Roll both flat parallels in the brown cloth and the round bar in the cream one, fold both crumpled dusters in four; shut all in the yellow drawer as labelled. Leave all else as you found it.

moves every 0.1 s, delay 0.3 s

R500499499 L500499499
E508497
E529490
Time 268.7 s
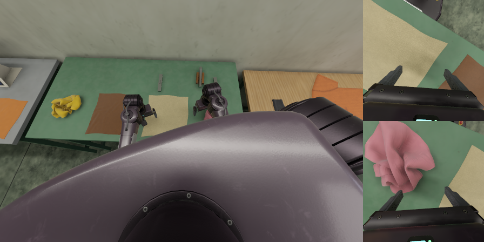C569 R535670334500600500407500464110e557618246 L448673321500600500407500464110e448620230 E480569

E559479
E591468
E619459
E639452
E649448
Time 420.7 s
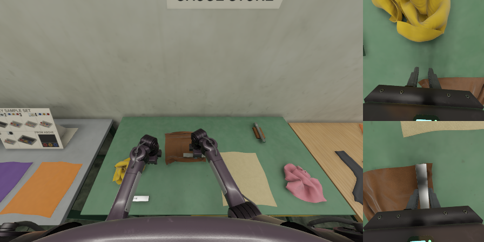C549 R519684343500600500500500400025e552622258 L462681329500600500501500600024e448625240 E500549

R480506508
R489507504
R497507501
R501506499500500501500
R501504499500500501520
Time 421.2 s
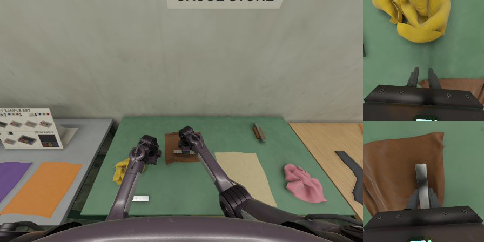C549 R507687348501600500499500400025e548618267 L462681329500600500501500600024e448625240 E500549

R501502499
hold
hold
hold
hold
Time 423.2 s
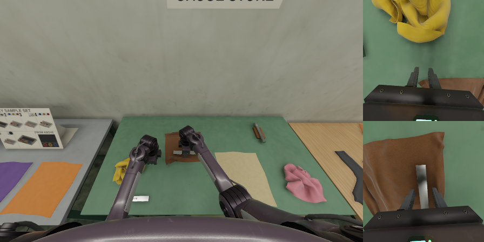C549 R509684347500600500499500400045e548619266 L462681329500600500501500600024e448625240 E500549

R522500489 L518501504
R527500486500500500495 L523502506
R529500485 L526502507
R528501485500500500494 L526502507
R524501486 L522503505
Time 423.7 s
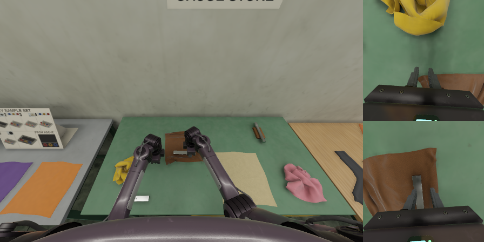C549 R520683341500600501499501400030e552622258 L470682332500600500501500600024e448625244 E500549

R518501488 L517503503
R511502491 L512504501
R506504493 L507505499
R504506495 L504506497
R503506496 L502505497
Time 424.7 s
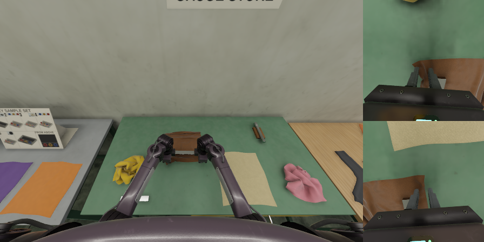C549 R531686334500600500499500400024e557624248 L481687334500600500501500600024e450624249 E500549

hold
hold
R499499500 L500499499
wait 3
R500501504 L499501501
R500502508 L499502503
R500503508 L499503503
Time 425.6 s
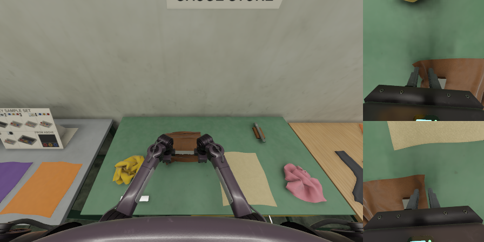C549 R531687335500600500499500400024e557624248 L481687334500600500501500600024e450624249 E500549

R500504505 L499504502
R500506502 L499506500
R500508499 L499507499
R500507499e499499502 L500507499
R500505499e498499502 L500506499
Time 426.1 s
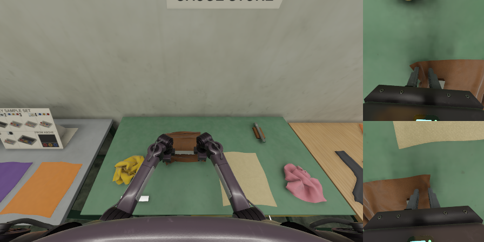C549 R531689338500600500499500400024e557624252 L481689335500600500501500600024e450624251 E500549

R499503498e499500502
Re499500502
hold
R499503499500500500497 L500504499500500500497
hold
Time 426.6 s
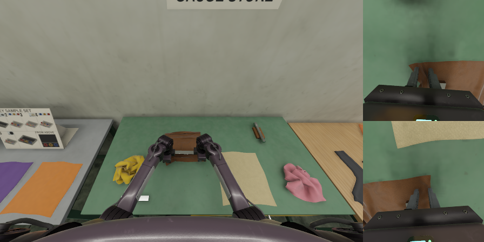C549 R531691339500600501499501400024e556624253 L480691336500600500501500600024e449624252 E500549

hold
hold
hold
R499503500500500500500 L500504499500500500497
hold
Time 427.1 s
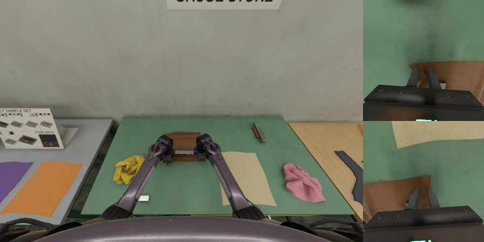C549 R531691339500600500499500400021e556624254 L480691337500600500501500600022e449624253 E500549

hold
hold
hold
R500500500500500500500 L500500500
hold
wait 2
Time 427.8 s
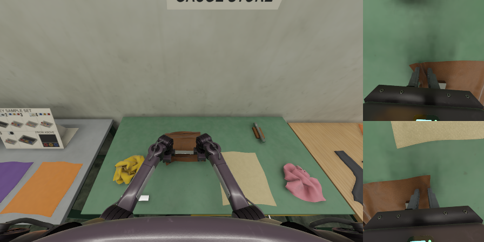C549 R531691339500600500499500400021e556624254 L480691336500600500501500600019e449624253 E500549

hold
R500501499 L499501499
R499502499 L499503499
R499503499
L499504499
R499504499
R499504499500500500495 L499504499500500500495
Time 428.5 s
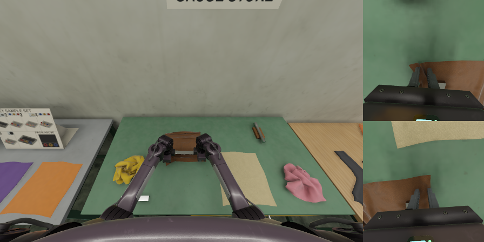C549 R531691339500600500499500400021e556624254 L480691336500600500501500600019e449624253 E500549

hold
hold
hold
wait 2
R500504500501500500495 L499504500500500500496
hold
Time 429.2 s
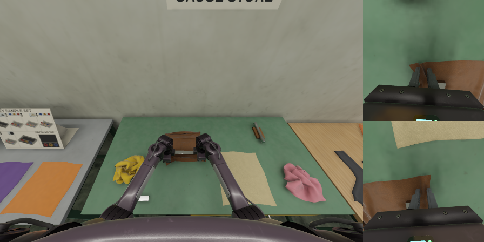C549 R531691339500600500499500400016e556624254 L480691337500600500501500600015e449624253 E500549

R500504500500500500497 L499504500500500500497
R500504501
R500504501500500500497 L499504500500499500497
R500504501 L499504501
R500504500500500500497 L499504500500500500497
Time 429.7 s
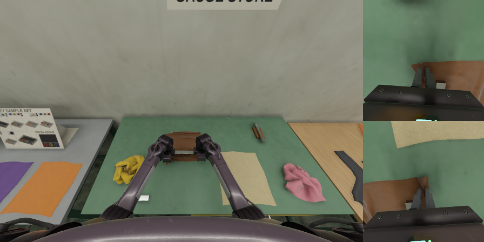C549 R531691340500600500499500400009e556624255 L480691337500600500501500600008e450624254 E500549

hold
R500504500
hold
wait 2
R500498501 L499497502
R500492503 L499491504
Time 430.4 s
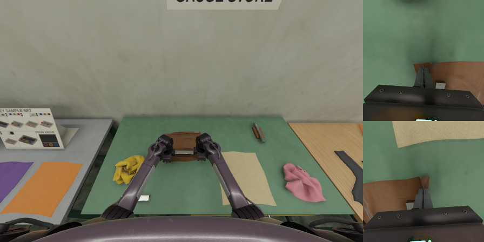C549 R531691340500600500499500400002e556624255 L480691337500600500501500600002e450624254 E500549

R500488503 L500487506
R500487503 L500487505
R500489504 L500488506
R500491506 L500491509
R500494508 L500494512
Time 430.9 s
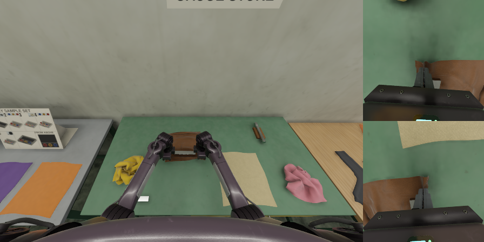C549 R531686341500600500499500400002e555623254 L480686339500600500501500600002e451623253 E500549

R500497510 L500496513
R500499510 L500499512
R500501508 L499501511
R500502507 L499503510501500500500
R500503506501500500500 L500505508
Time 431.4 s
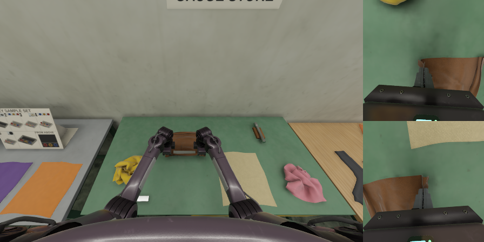C549 R531685346500600500499500400002e554622259 L480684345500600499501501600002e452621259 E500549

R500503505 L500505507
R500504503500500500510 L500504505500500500510
R500502502500500500505 L499502502500500500505
R500500501501500500506 L499501500500500500506
hold
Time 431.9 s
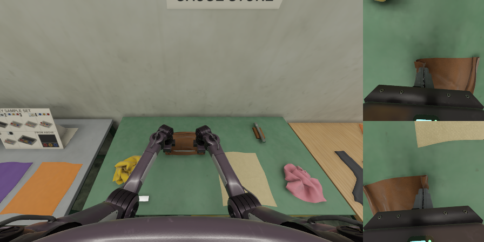C549 R531687349500600500499500400002e554621262 L480687350500600500501500600002e452619265 E500549

R500500499500500500500 L500500499
hold
hold
hold
hold
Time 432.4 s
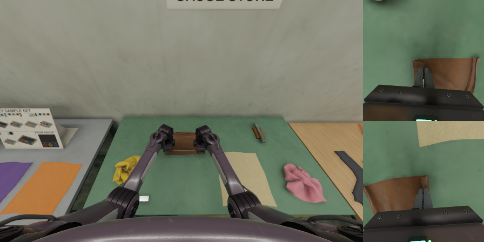C549 R531687350500600500499500400005e554621263 L480687350500600500501500600005e453619265 E500549

R500500500 L500500500
R500501502 L500501502
R500502504 L500502504
R500503505 L500502504
R500502505 L499502504
R500501504 L499502504
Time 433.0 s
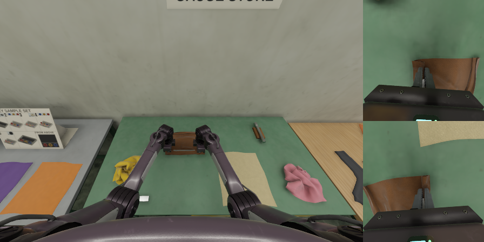C549 R531688351500600500499500400005e554620265 L480688352500600500501500600005e453618267 E500549

R500501503 L500501503
R500501503 L500501503
R500501504 L500501503
R500500504 L500499503
R500495504 L499495503
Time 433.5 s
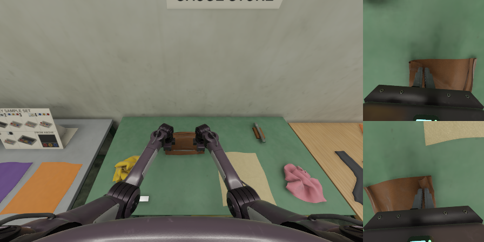C549 R531689354500600500499500400005e554619267 L480689354500600499501501600005e453617270 E500549

R501490504 L498490502
R503484504 L497485501
R504481502 L497482501
R502487501 L498487500
hold
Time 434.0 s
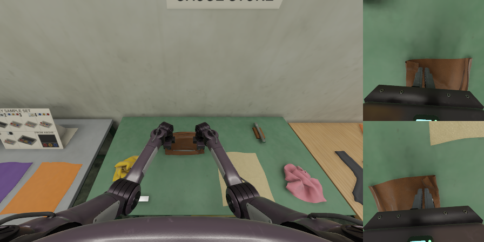C549 R531687356500600500499500400005e554618269 L479687356500600500501500600005e453616270 E500549

hold
hold
R488499493 L492495485501500500510
R476499488500500500504 L484491470501500500520
R472498485500500500504 L479491463
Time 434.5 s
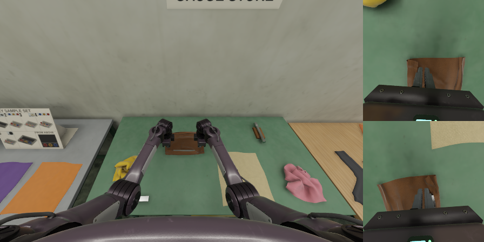C549 R532683357500600500499500400005e553618270 L479683357500600500501500600005e453616270 E500549

R474498487500500500497 L479492462500500500530
R478500489 L480494462
R481500490500500500497 L480496463499500501515
R483500491 L480497462
R485500492 L480498460
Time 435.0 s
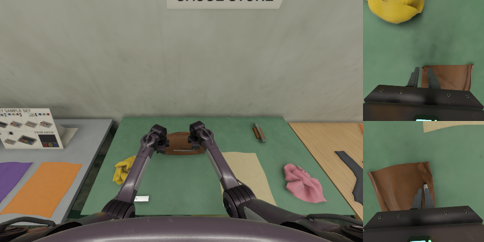C549 R520682352500600500499500400009e550619267 L470679341501600501501499600035e450624250 E500549

R488500493 L479499456
R489501493500500500497 L478500454
R490503493 L477501453500499500500
R492505494 L477502452
R495506496 L479502454499499500500
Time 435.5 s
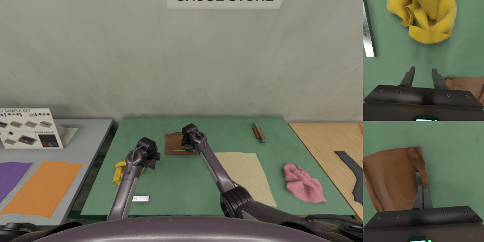C549 R511683348500600500499500400001e548619266 L458678316500600500501500600044e448625226 E500549

R496505497 L480503458
R498505499 L480505461
R500505500 L481507464
R501504500 L485508470
R501503500 L489508477
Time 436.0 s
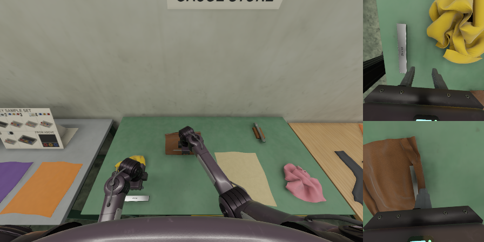C549 R508686346500600500499500400000e547619266 L445679292500600500499500600044e451617203 E500549

R501501501 L493506487
R501500502 L497505494
R501500504 L500504497
R501500505 L500503498
R500500505 L500502498
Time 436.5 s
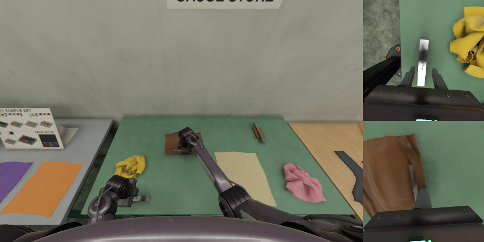C549 R508688347500600500499500400000e547618268 L440684282500600500499500600044e452612196 E500549

R500500506 L500502498
R501500506 L501502498
R501500504
R502497503
R503493502
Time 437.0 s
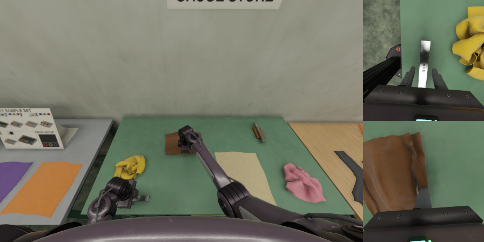C549 R507688351500600500499500400000e546617271 L440685281500600500499500600044e450612195 E500549

R504487501
R505485500
R504490500
hold
hold
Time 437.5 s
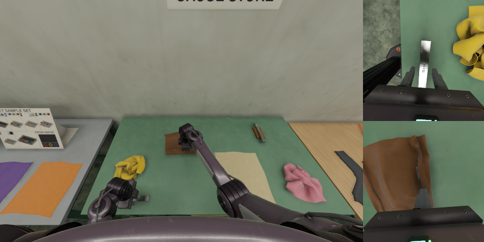C549 R509683352500600500500500400000e546617271 L440685281500600500499500600044e450612194 E500549

hold
L500507499
L500514499501499500500
L500513499
L501508498
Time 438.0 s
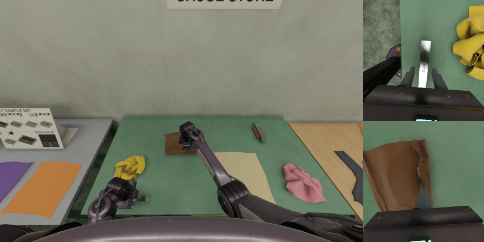C549 R509683352500600500499500400000e546617271 L440688281500600500499500600044e449612195 E500549

L501503499500500500500
hold
hold
L501500499500500500460
L501500499500500500460
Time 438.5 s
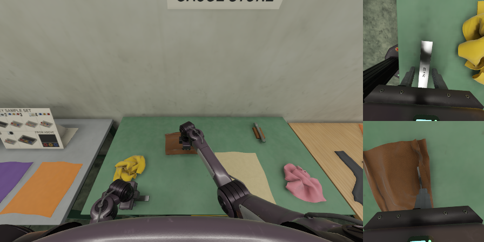C549 R509683352500600500499500400000e546617271 L440691281500600500498500600044e446612195 E500549

L500499499500500500460
L500499499
L501499499500500500468
hold
hold
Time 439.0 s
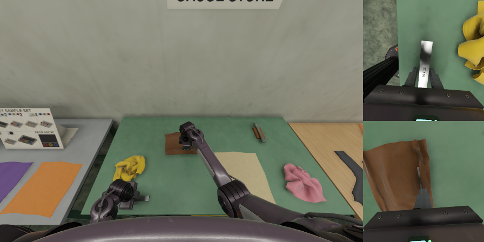C549 R509683352500600500499500400000e547617271 L440691281500600500498500600025e446613195 E500549

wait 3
R503498499 L501495501
R505497499 L502490503
R506496499 L504488505
R507496499500500500510 L506488506
R510497499500500500508 L512489508
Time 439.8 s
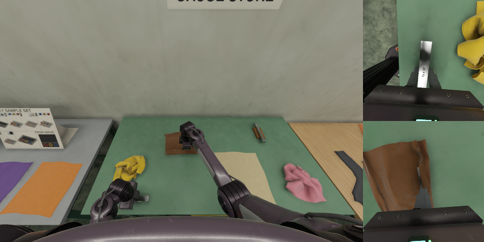C549 R510682352500600500499500400000e547617270 L440688282500600500498500600024e448613195 E500549

R512498500500500500512 L519491511
R514498501 L529492514
R516498502500500500508 L538492516
R518498503 L543492518
R517498504500500500507 L544493519
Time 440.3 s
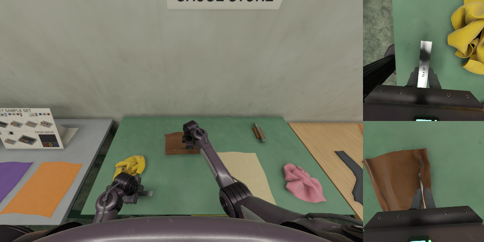C549 R516681353500600500500500400010e549618269 L451684288500600500498500600024e445615199 E500549

R515498503 L541494520
R513498503 L537495522
R511499502 L530495523
R509499502 L525495524
R507500502 L522496526
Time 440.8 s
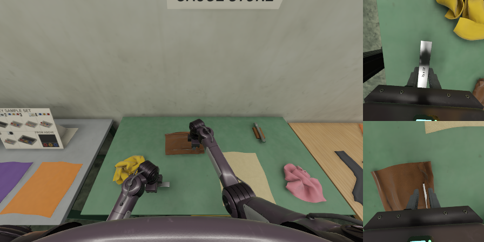C549 R524680355500600500499500400024e551618269 L471682299500600500498500600024e440622215 E500549

R507500502 L521497528501501500500
R506501501 L519497529
R505501501 L517496531
R504501501 L516496533
R503501501 L513497531500501500500
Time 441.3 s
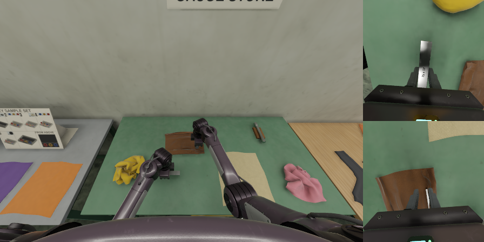C549 R528681357500600500499500400024e552617270 L483681316500600500499500600024e445625232 E500549

L507498519
hold
hold
hold
R500499499
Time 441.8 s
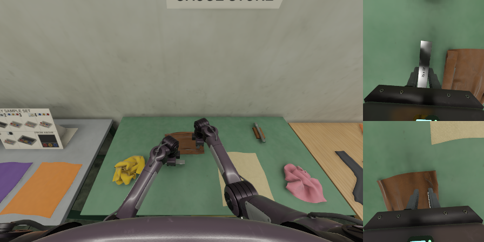C549 R529681357500600500499500400024e552617270 L488680327500600499500501600024e450625244 E500549

hold
hold
L499499500
hold
hold
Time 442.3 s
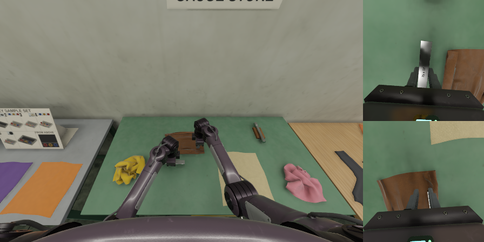C549 R529681358500600500499500400024e552617271 L488680327500600500500500600024e450625245 E500549

hold
hold
B503498500
B512492500
B523484500
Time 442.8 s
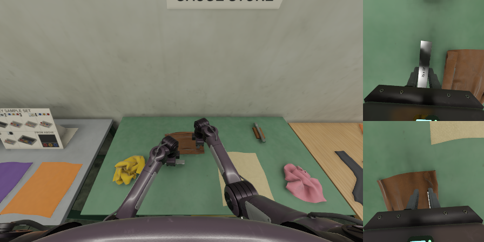C549 R529681358500600500499500400024e552617271 L488680327500600500500500600024e450625245 E500549

R503501502500500501500 B532477500
B536474500
B535475500
B528481500
R497497494 B517489500
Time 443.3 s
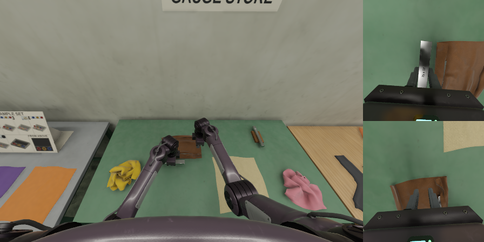C549 R529681358500600500499500400024e553617272 L488681328500600500500500600024e451624246 E500549

hold
hold
hold
hold
hold
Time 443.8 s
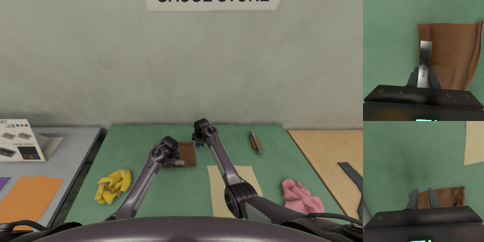C549 R528681356500600500499500400024e552618269 L487680326500600500500500600024e450625243 E500549

hold
hold
hold
hold
hold
